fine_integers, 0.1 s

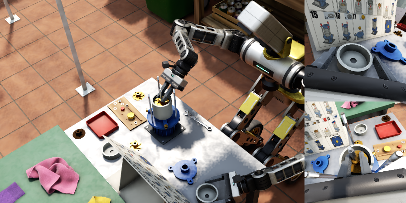R 588 -153 207, 77 -3 -64, -3 -100 0, 21. L 687 243 30, 75 -58 -31, -61 -79 0, 95. Base. Camera 1283 850 1438, -38 -59 -71, -78 62 -10
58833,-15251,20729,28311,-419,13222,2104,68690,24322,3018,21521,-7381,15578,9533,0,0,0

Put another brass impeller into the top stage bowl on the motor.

58833,-15249,19828,28307,-423,13215,3604,68771,24263,2819,21544,-7363,15572,9033,-11,0,0
